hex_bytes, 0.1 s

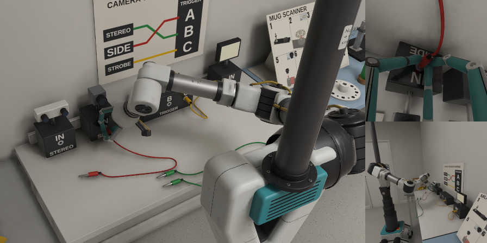R -180 949 1066, -45 80 40, -83 -19 -53, 6, tips 0 -14 198, 4 6 196, -2 6 196. Camera 995, 4 64 77, 100 -7 0

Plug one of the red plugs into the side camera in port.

7EC7FC815800800800BED800800800800800800800800800
